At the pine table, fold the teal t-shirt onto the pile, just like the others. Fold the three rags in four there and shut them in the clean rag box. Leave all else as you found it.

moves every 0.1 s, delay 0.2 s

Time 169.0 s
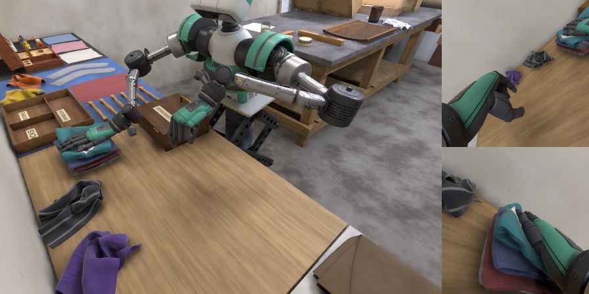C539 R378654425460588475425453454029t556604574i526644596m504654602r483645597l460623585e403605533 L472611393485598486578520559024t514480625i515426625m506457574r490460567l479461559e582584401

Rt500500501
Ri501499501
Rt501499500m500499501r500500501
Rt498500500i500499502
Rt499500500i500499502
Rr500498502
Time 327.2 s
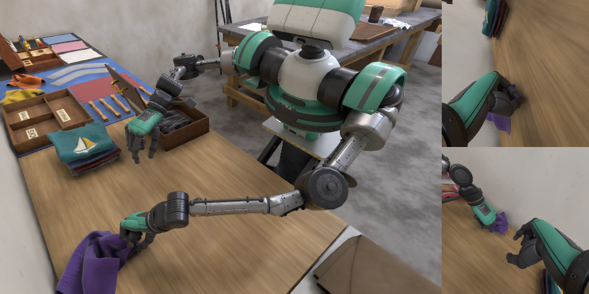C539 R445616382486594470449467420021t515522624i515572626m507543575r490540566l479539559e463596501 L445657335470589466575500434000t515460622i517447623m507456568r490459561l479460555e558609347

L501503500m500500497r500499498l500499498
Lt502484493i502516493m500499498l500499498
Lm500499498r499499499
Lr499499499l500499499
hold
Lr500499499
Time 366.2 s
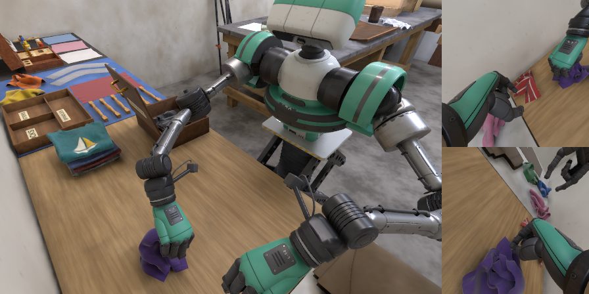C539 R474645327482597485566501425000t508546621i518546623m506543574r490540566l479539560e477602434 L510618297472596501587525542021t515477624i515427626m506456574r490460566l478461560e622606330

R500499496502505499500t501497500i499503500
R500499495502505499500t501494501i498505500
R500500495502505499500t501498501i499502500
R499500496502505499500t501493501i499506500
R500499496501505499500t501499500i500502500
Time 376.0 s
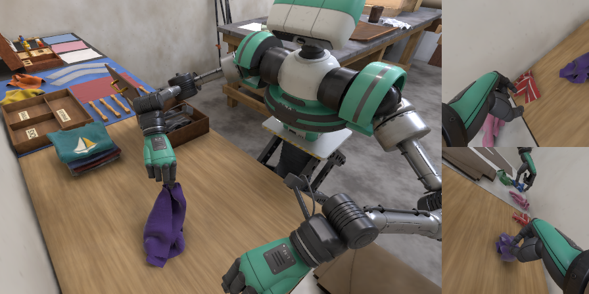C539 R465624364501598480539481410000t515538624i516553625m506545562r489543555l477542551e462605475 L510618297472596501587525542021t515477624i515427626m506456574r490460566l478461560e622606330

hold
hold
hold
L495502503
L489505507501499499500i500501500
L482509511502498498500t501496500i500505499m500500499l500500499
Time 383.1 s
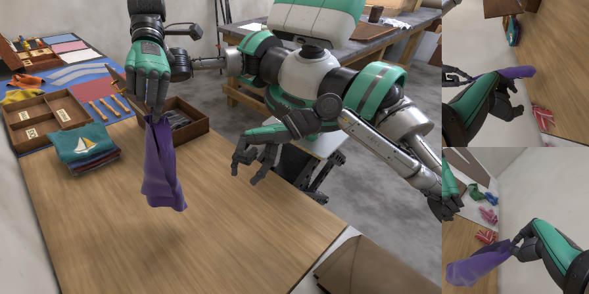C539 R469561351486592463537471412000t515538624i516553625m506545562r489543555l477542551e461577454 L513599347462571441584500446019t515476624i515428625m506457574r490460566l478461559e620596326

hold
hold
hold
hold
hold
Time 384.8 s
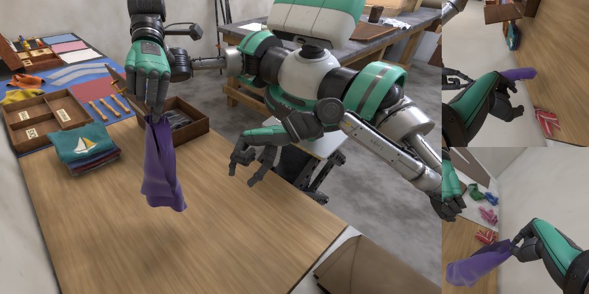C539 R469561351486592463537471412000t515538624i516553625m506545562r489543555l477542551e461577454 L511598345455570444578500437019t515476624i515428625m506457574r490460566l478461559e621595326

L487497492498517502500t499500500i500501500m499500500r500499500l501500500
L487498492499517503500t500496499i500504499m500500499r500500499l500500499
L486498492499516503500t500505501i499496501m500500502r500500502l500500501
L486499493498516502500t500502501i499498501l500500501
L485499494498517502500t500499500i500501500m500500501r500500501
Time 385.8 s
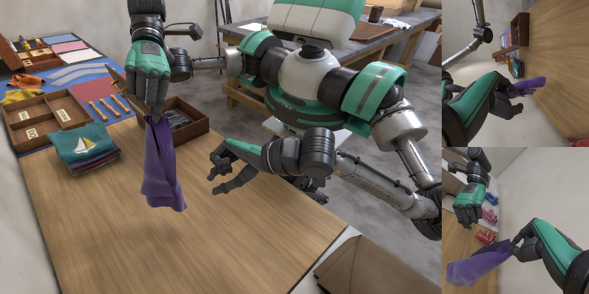C539 R469561351486592463537471412000t515538624i516553625m506545562r489543555l477542551e461577454 L496596338425563479528501404012t515472624i515433625m506457574r490460566l479461560e610602326

L476505503499516503500t500494499i500504499
L476505504499515503500t500499500i500502500
L480505504500513503500
L485504503500509502500t500502500
L492501502499505501500
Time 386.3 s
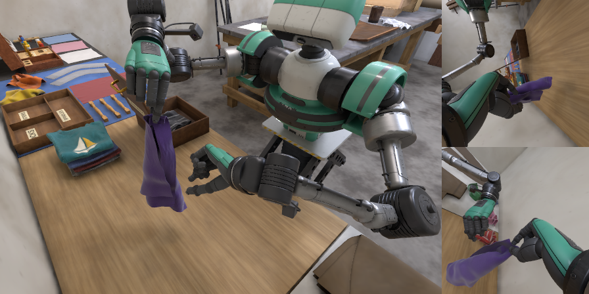C539 R469561351486592463537471412000t515538624i516553625m506545562r489543555l477542551e461577454 L484599340419559502498500400009t515469624i515434625m506457574r490460566l479461560e592605328

L498500501
hold
hold
L499501499
L497503497
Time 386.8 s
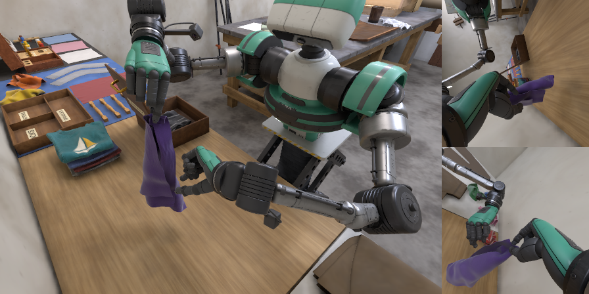C539 R469561351486592463537471412000t515538624i516553625m506545562r489543555l477542551e461577454 L479600341419557509488499401011t515471624i515434626m506457574r490460566l479461560e585604329

L494505496
L493506495
L493507495
L493507496
L492507498e495498500
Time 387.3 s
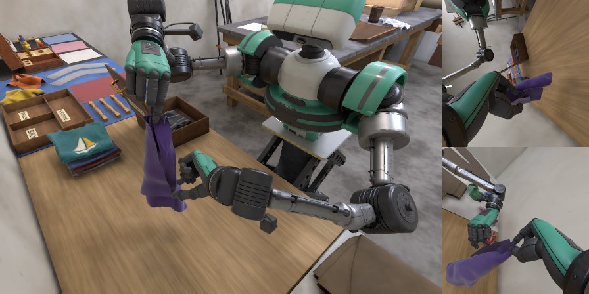C539 R469561351486592463537471412000t515538624i516553625m506545562r489543555l477542551e461577454 L478602339419557509489500401011t515471624i515434626m506457574r490460566l479461560e584605330

L491506500
L490506502
L489506504
L491505504
L494503503
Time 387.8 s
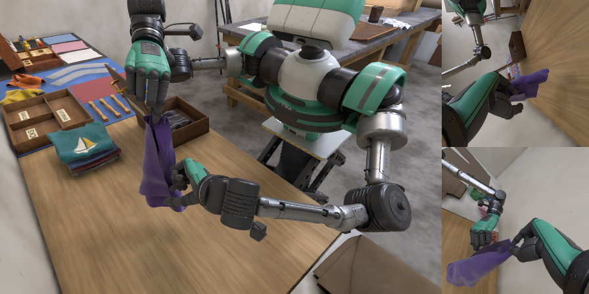C539 R469561351486592463537471412000t515538624i516553625m506545562r489543555l477542551e461577454 L473606338419557509489500401011t515471624i515434626m506457574r490460566l479461560e580604331

hold
hold
L500500500i499501499
L500500500
hold
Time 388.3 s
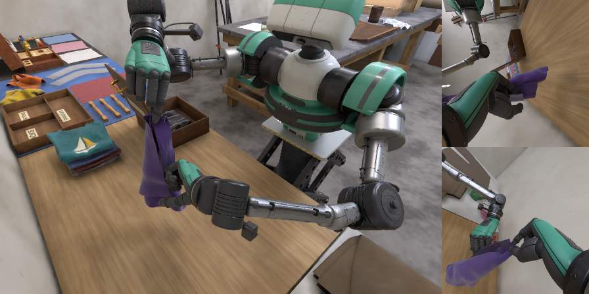C539 R469561351486592463537471412000t515538624i516553625m506545562r489543555l477542551e461577454 L470608339419557509489499401011t515471624i515434626m506457574r490460566l479461560e578605332

hold
hold
hold
hold
hold
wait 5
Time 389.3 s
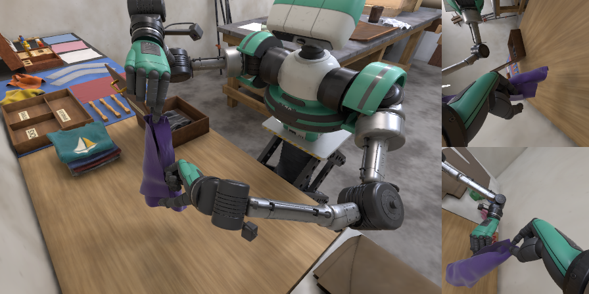C539 R469561351486592463537471412000t515538624i516553625m506545562r489543555l477542551e461577454 L470608339419557509489499401010t515471624i515435625m506457574r490460566l479461560e578605332

Lt500498500i500502500
L500500501t501490498i501509498m500500498r500500498l500500499
Lt500497499i500502499m500499500r499500500l501500500
Lt501491498i501508498m500500498r500500498l500500499
Lt500503501i500498501m500500501r500500501l500500501
L500500501t500497499i500503499r501500500l501500500
L499500502t501487495i502513495m500500498r500499498l500500498
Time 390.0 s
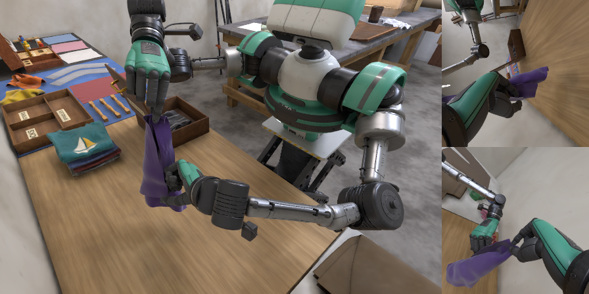C539 R469561351486592463537471412000t515538624i516553625m506545562r489543555l477542551e461577454 L470608339419557509489499401000t516463623i516442624m506457573r490460565l479461559e578605332

L499500502t500501501i500498501m500500501r500500501l500500501
L499500502t501494499i501504499m500500499r499500500l500500499
L500500502t503477490i504521490m500500498r500500498l500500498
L500500502t506462477i508535477m500500497l501500497
L500500501m500500497r500500497l501499497
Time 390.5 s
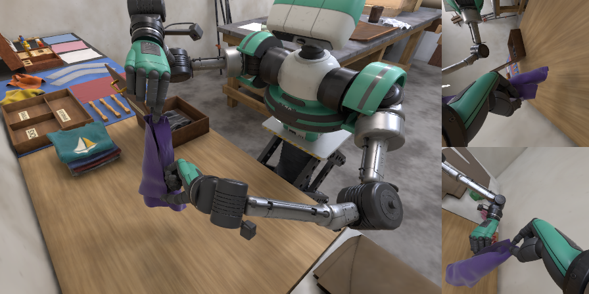C539 R469561351486592463537471412000t515538624i516553625m506545562r489543555l477542551e461577454 L469608340419557509489499401000t516459622i517445623m506457573r490460565l479461558e578605332

L500500501t505467479i507532479m500500497r500500497
L500500501t505467479m500500497l500499498
L500500501i507533478m500500497r500500497l500500498
Lt506466478i508534477m500500497l500500498
Lm500500497r500499497l500499498
Lm500500497l500499498
Lm500499498
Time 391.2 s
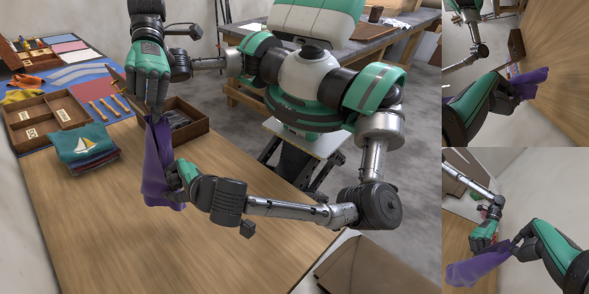C539 R469561351486592463537471412000t515538624i516553625m506545562r489543555l477542551e461577454 L469608341419557509489499401000t516456621i517447623m507456566r490460559l479460553e578605332

Lr500499499l500499499
Lm500499499
Lr499499499
Lr499499499
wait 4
R499500502500499501500 L503498497500499498500
R497502503500497502500 L507495494500498496500
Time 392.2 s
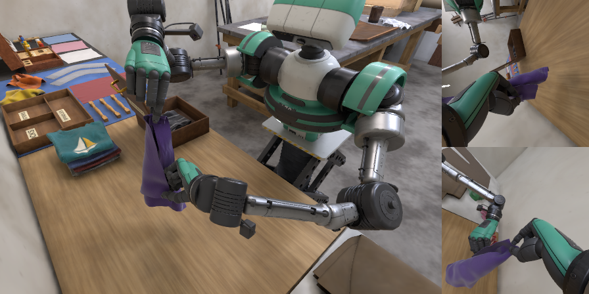C539 R469561351486592463537471412000t515538624i516553625m506545562r489543555l477542551e461577454 L469608341419557509489499401000t516456621i517447623m507455563r490457556l478458551e578605332

R495504505500494503500 L511492490500497494500t505465478
R494506506501492503500 L514490487500496493500
R494507506501491504500 L515489486500495492500
R495507506501491504500 L515488486500495492500i508535476
R495507505501492504500 L514488487499496492500
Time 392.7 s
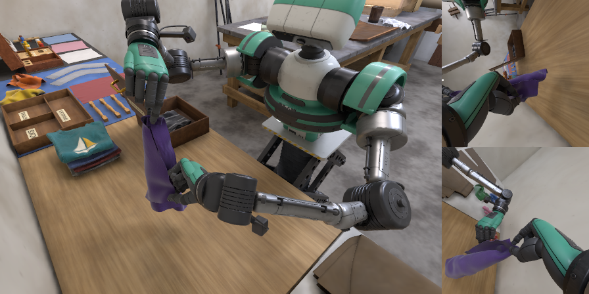C539 R467563353485591462546473416000t515538624i516553625m506545562r489543555l477542551e461578455 L474605336424565505494501400000t516455621i517447623m507455563r490457556l478458551e580602330

R496508504501492504500 L513488488499496491500
R497510502501491504500 L511487490500495491500
R498510501502491503500 L511487490500494491500
R498510500502492503500 L511488490500494491500
R499510500502492503500 L510487491501493491500
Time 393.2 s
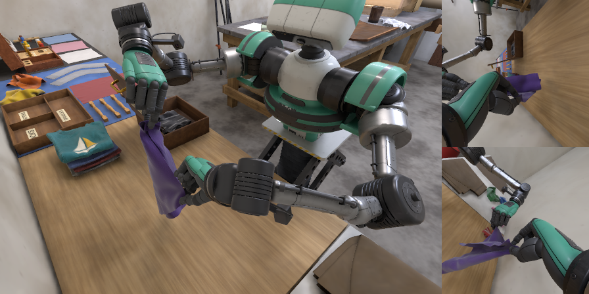C539 R464568355484591461561478424000t515538624i516553625m506545562r489543555l477542551e461580456 L482599329435576499503501400000t516455621i517447623m507455563r490457556l478458551e582596328

R500511500502491503500 L509486492501493491500e501484497
R499512500502491503500 L509485493501493491500
R499513500502492503500 L509484493501492491500
R499514500502492503500 L508485493501492491500i508536476
R499514500502492503500 L508484494501492491500
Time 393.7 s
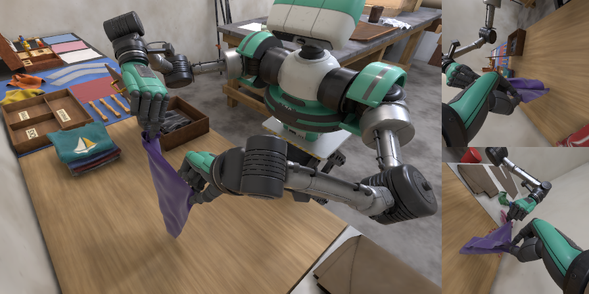C539 R464574354484591462573485434000t515538624i516553625m506545562r489543555l477542551e461582454 L488592325449586493515501401000t516455621i517447623m507455563r490457556l478458551e582589326

R499514499502492503500 L507484495501493492500
R499511499501493503500 L505487496501494493500
R500508500501495502500 L503491498501496495500
R500504501 L502494499500498497500i508537475
hold
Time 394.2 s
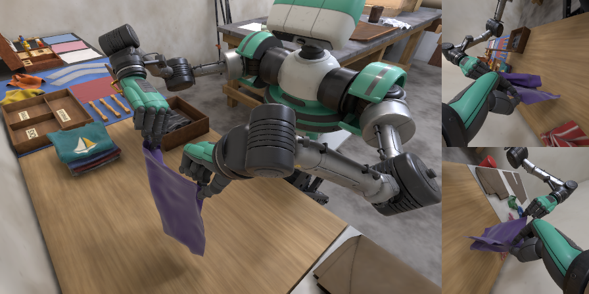C539 R463581354484591462582491444000t515538624i516553625m506545562r489543555l477542551e462584452 L492585322463592490528501404000t516455621i517446624m507455563r490457556l478458551e580582326

R500500500
hold
hold
hold
hold
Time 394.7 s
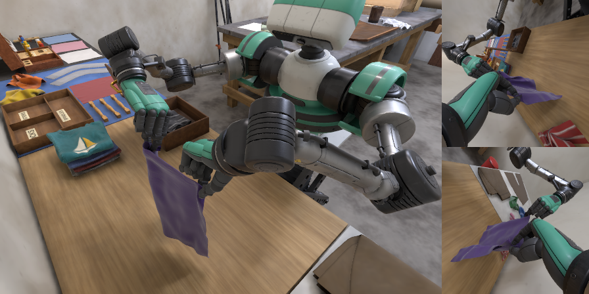C539 R463582354484591463583491445000t515538624i516553625m506545562r489543555l477542551e462584452 L492584322465593489529500404000t516455621i517446624m507455563r490457556l478458551e579580326

hold
hold
hold
hold
hold
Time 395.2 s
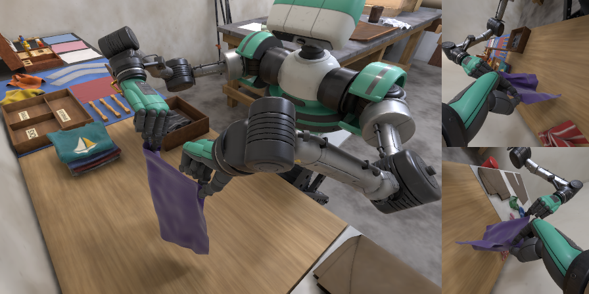C539 R463582354484591463583491445000t515538624i516553625m506545562r489543555l477542551e462584452 L492584322464593489529500404000t516455621i517446624m507455563r490457556l478458551e579580326

hold
hold
hold
hold
hold
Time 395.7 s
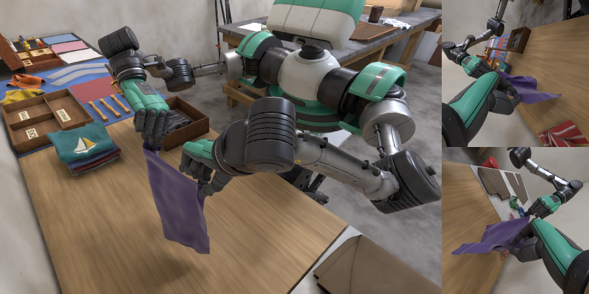C539 R463582354484591463583491445000t515538624i516553625m506545562r489543555l477542551e462584452 L492584322464593489529500404000t516455621i517446624m507455563r490457556l478458551e579580326

hold
hold
hold
hold
hold
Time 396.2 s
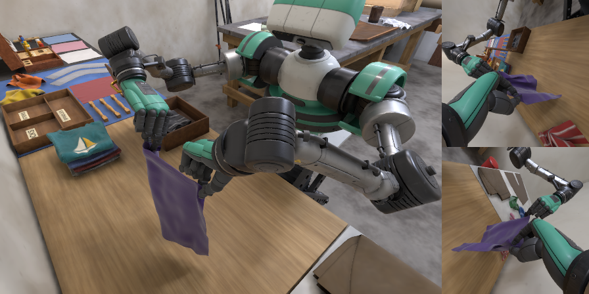C539 R463582354484591463583491445000t515538624i516553625m506545562r489543555l477542551e462584452 L492584322464593489529500404000t516455621i517446624m507455563r490457556l478458551e579580326

hold
hold
hold
hold
hold
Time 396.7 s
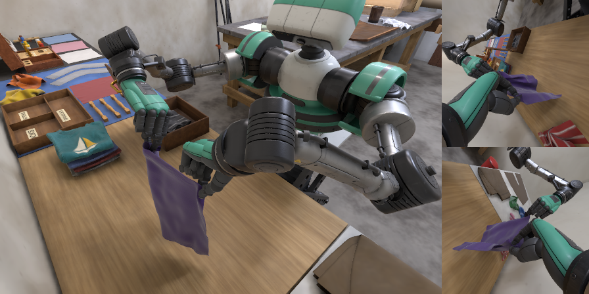C539 R463582354484591463583491445000t515538624i516553625m506545562r489543555l477542551e462584452 L492584322464593489529500404000t516455621i517446624m507455563r490457556l478458551e579580326

hold
hold
hold
hold
hold
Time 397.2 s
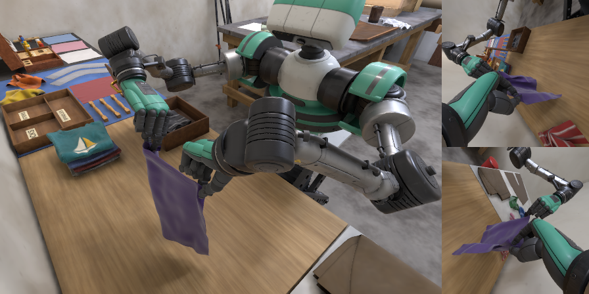C539 R463582354484591463583491445000t515538624i516553625m506545562r489543555l477542551e462584452 L492584322464593489529500404000t516455621i517446624m507455563r490457556l478458551e579580326

hold
hold
hold
hold
hold
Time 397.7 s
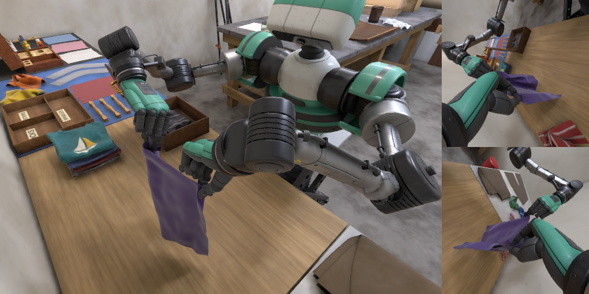C539 R463582354484591463583491445000t515538624i516553625m506545562r489543555l477542551e462584452 L492584322464593489529500404000t516455621i517446624m507455563r490457556l478458551e579580326

hold
hold
hold
hold
hold
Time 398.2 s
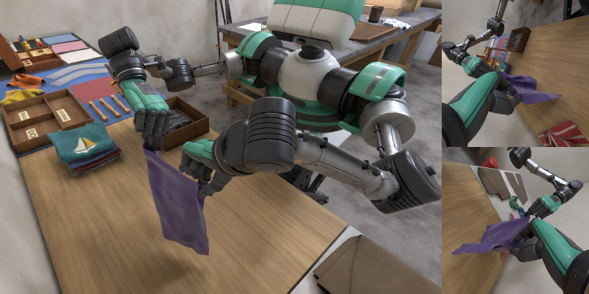C539 R463582354484591463583491445000t515538624i516553625m506545562r489543555l477542551e462584452 L492584322464593489529500404000t516455621i517446624m507455563r490457556l478458551e579580326

hold
hold
hold
hold
hold
hold
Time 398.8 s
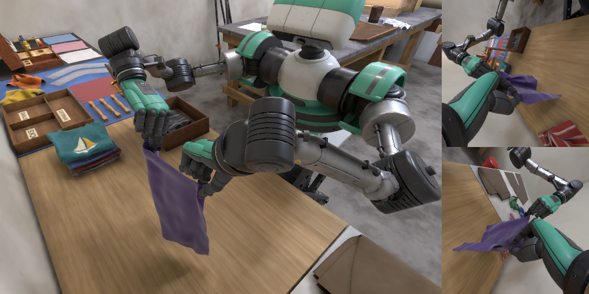C539 R463582354484591463583491445000t515538624i516553625m506545562r489543555l477542551e462584452 L492584322464593489529500404000t516455621i517446624m507455563r490457556l478458551e579580326

R501499501501497502500 L501500501
R501499501501495503500 L501500501499501500500
R502499502502493505500e500490497 L502499502497502500500
R503499502504491507500 L502498503496503499500
R503499503504490507500 L503498503496503499500
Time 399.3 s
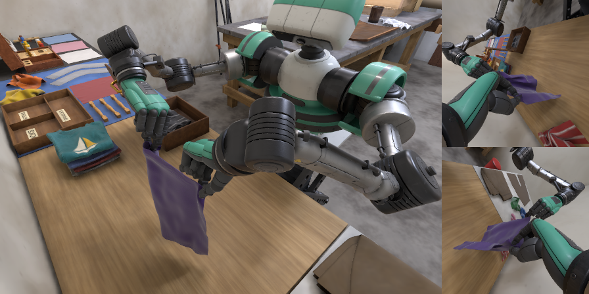C539 R463582354484591463585494448000t515538624i516553625m506545562r489543555l477542551e463583451 L492584322464593489528500404000t516455621i517446624m507455563r490457556l478458551e579580326

R503499502504489507500 L503499502497503499500
R503499502504489507500 L503500502497503499500
R503499502504490507500 L502499503497503499500
R503500503504490507500 L502498503496503499500
R503499503503490507500 L503498503496503499500
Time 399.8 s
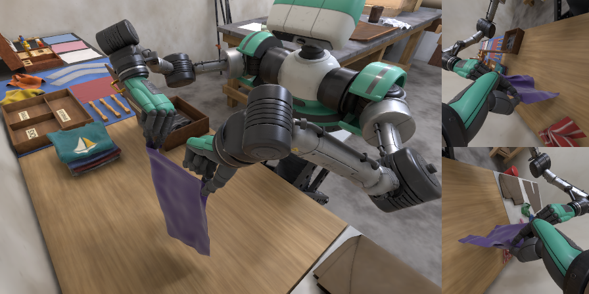C539 R464582355478591465593508464000t515538624i516553625m506545562r489543555l477542551e464578447 L494584323465593485523493403000t516454621i517446624m507455563r490457556l478458551e579579326

R503498502503490507500 L503499503496503499500
R503499502504490507500 L503499503497503499500
R503500502504490507500 L502499502497503499500
R503499502504490507500 L502499502496503499500
R503499503504490507500 L503499503496503499500
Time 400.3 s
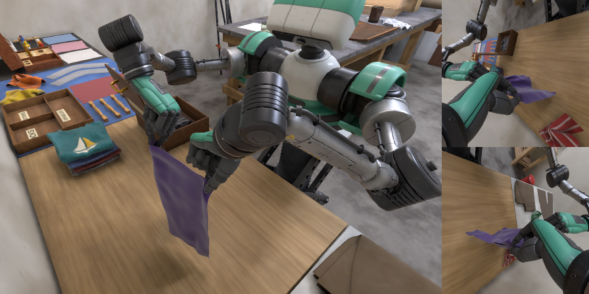C539 R466582357472590466596523483000t515538624i516553625m506545562r489543555l477542551e466574444 L495583324466592481517486403000t515454621i517446624m507455563r490457556l478458551e579578327

R503499503504490507500 L503499503496503499500
R503499503504490507500e503490497 L503499503497503499500
R503500502504489507500e502485500 L502498503497503499500
R503499503504489507500e502484502 L502498503496503499500
R503500503504490506500e502486503 L503499503496503499500
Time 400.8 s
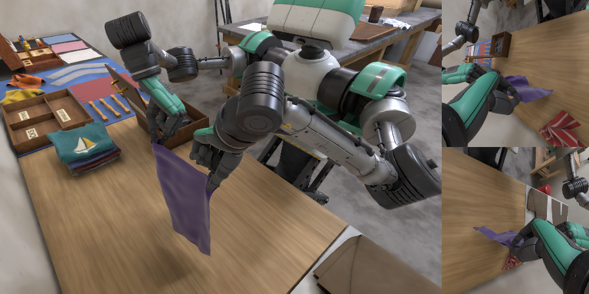C539 R467582358467588467593536502000t515538624i516553625m506545562r489543555l477542551e468571441 L496583325467591476512479403000t515454621i517446624m507455563r490457556l478458551e578577327

R503499502503490506500e502486503 L503498503496503500500
R503500502503491506500 L503500502497502499500e503496499
R502499502503492505500e503488500 L502499502498502499500
R502499502502494504500 L502498502498502500500
R501500502501497502500 L501500501
